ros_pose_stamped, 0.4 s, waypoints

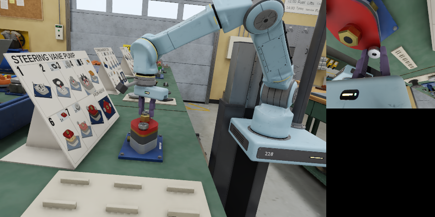R 227 -522 101, 1 0 -100, -49 -87 -1, 27. Camera 906 -478 312, -96 3 -28, 0 100 9
pose: {position: {x: 0.2272, y: -0.5225, z: 0.1009}, orientation: {x: -0.967, y: 0.254, z: -0.003, w: 0.002}}
gripper: {position: 0.0270}

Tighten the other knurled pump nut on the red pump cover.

pose: {position: {x: 0.2195, y: -0.5137, z: 0.0988}, orientation: {x: -0.752, y: 0.660, z: 0.002, w: -0.001}}
gripper: {position: 0.0000}
